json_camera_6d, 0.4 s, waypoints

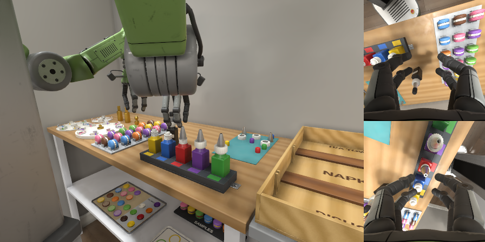R -15 -2 596, 4 97 25, -32 25 -91, 40, tips 18 -26 147, 18 29 147, -18 24 147, -18 -25 147. L -186 -55 743, 4 97 25, -58 -18 79, 52, tips 19 34 146, 18 -34 146, -18 -34 146, -18 34 146. Base. Camera 1170, -4 -97 -25
{"right": {"position": [-0.015, -0.002, 0.596], "rotation": [0.947, 0.046, -0.317, -0.319, 0.249, -0.915], "gripper": 0.040, "thumb": [0.018, -0.026, 0.147], "index": [0.018, 0.029, 0.147], "middle": [-0.018, 0.024, 0.147], "ring": [-0.018, -0.025, 0.147]}, "left": {"position": [-0.186, -0.055, 0.743], "rotation": [-0.813, 0.174, -0.556, -0.581, -0.180, 0.794], "gripper": 0.052, "thumb": [0.019, 0.034, 0.146], "index": [0.018, -0.034, 0.146], "middle": [-0.018, -0.034, 0.146], "ring": [-0.018, 0.034, 0.146]}, "base": [0.000, 0.000, 0.000]}

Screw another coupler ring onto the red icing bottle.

{"right": {"position": [0.061, -0.030, 0.621], "rotation": [0.999, -0.028, -0.038, -0.030, 0.251, -0.967], "gripper": 0.040, "thumb": [0.018, -0.028, 0.147], "index": [0.018, 0.029, 0.147], "middle": [-0.018, 0.028, 0.147], "ring": [-0.018, -0.028, 0.147]}, "left": {"position": [-0.186, -0.055, 0.743], "rotation": [-0.813, 0.174, -0.555, -0.581, -0.180, 0.794], "gripper": 0.053, "thumb": [0.019, 0.035, 0.146], "index": [0.018, -0.034, 0.147], "middle": [-0.018, -0.035, 0.147], "ring": [-0.018, 0.035, 0.146]}, "base": [0.000, 0.000, 0.000]}
